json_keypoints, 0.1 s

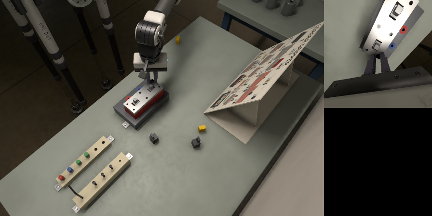R 618 -22 105, -1 0 -100, -74 -68 1, 14. Base. Camera 1019 -389 823, -35 36 -87, 74 67 -2
{"arm": {"points": [619.2, -22.2, 224.6, 630.9, -10.8, 104.5, 605.7, -33.9, 104.7]}, "base": [0.0, 0.0, 0.000]}

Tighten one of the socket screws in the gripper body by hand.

{"arm": {"points": [619.0, -22.0, 224.5, 627.8, -8.2, 104.4, 608.6, -36.5, 104.6]}}
